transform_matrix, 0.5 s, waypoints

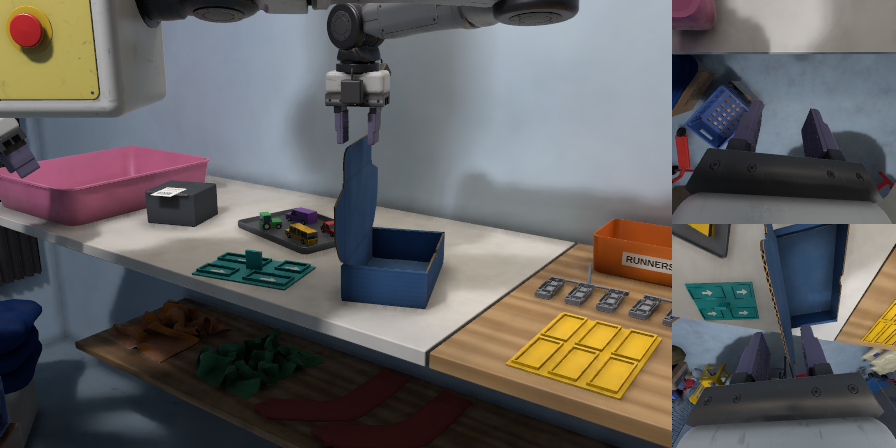R 328 -387 248, 0 0 -100, -22 -98 0, 40. L 403 227 183, 30 -30 -91, -71 -71 0, 50. Base. Camera -795 -414 431, 96 5 -28, 5 -100 -1
right matrix: 0.976 -0.219 0.002 0.328 -0.219 -0.976 -0.003 -0.387 0.003 0.002 -1.000 0.248; gripper: 0.040
left matrix: 0.639 -0.708 0.301 0.403 -0.642 -0.706 -0.298 0.227 0.424 -0.003 -0.906 0.183; gripper: 0.050
base: 0.000 0.000 0.000

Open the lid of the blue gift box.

right matrix: 0.976 -0.219 0.003 0.328 -0.219 -0.976 -0.003 -0.387 0.004 0.002 -1.000 0.201; gripper: 0.000
